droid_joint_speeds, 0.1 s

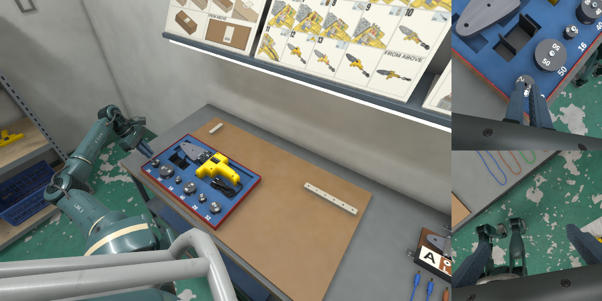R joints -16 135 41 96 -44 100 -148, 381 -292 1159, 0 0 -100, 0 -100 0, 110. L joints 108 122 -91 71 -76 99 -85, 155 689 904, 37 -29 -88, -62 -79 0, 9. Torso joints 310. Base. Camera 152 -43 1561, 30 64 -71, 89 -46 -4

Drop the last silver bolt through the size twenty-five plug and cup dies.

[0.00, 0.00, 0.00, 0.00, 0.00, 0.00, 0.00, 0.00, 0.01, -0.01, -0.05, 0.01, 0.01, -0.04, 0.01, 1.00, 0.000, 0.000, 0.000, 0.00]
